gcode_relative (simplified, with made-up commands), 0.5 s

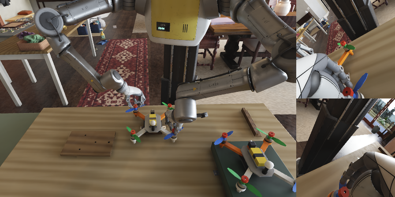R 273 -159 904, 1 1 -100, -71 70 0, 31, tips 15 27 134, 26 74 135, 6 74 135, -11 44 71. L 383 99 904, 2 0 -100, 80 60 2, 13, tips 16 -37 134, 26 -66 135, 7 -66 135, -11 -45 61. Base. Camera 976 220 1532, -74 -31 -59, -37 93 -3

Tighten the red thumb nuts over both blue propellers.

T1 G91 G1 X0.6 Y0.6 Z-0.4 A0.0 B0.1 C52.5 S31.2
T2 G91 G1 X-0.2 Y-1.7 Z0.1 A-0.3 B0.6 C-51.1 S0.0
T2 M100 (thumb) -0.9 4.6 2.0
T2 M100 (index) -0.1 -2.7 0.9
T2 M100 (middle) 0.2 -1.7 -0.2
T2 M100 (ring) 0.0 -1.9 -0.7
